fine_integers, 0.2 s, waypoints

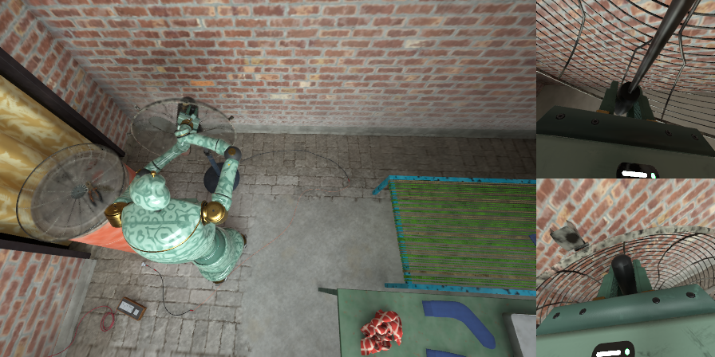R 672 -62 1282, 98 -6 -17, -13 -89 -44, 27. L 675 -45 1249, 78 -36 51, 11 88 45, 27. Base. Camera -260 -539 2359, 40 3 -91, -1 -100 -4
67193,-6156,128201,-21495,5842,-18311,2652,67496,-4530,124878,4909,9069,1132,2679,0,0,0

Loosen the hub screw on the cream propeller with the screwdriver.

67253,-5838,128027,-20893,6281,-17885,2240,67435,-4479,124635,5576,8933,1496,2250,-1,-1,1
